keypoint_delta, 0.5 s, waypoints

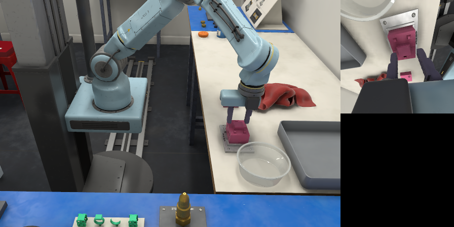R 224 506 695, 0 100 -1, -100 0 1, 39. Camera 583, 1 58 82, 100 -2 0

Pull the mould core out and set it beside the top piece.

R498517500501500501501500501
